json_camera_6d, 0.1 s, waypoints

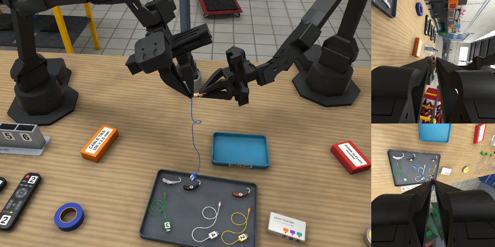R 7 -58 554, 40 77 50, 91 -31 -27, 4. L 43 -77 720, -93 35 -1, -25 -68 -69, 8. Camera 633, -1 -71 -71
{"right": {"position": [0.007, -0.058, 0.554], "rotation": [0.050, -0.561, 0.827, 0.913, -0.309, -0.265], "gripper": 0.004}, "left": {"position": [0.043, -0.077, 0.720], "rotation": [0.250, 0.641, -0.726, -0.252, -0.681, -0.688], "gripper": 0.008}}

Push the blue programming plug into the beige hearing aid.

{"right": {"position": [0.023, -0.086, 0.592], "rotation": [0.050, -0.583, 0.811, 0.919, -0.291, -0.266], "gripper": 0.000}, "left": {"position": [0.043, -0.077, 0.720], "rotation": [0.248, 0.640, -0.727, -0.254, -0.682, -0.686], "gripper": 0.003}}
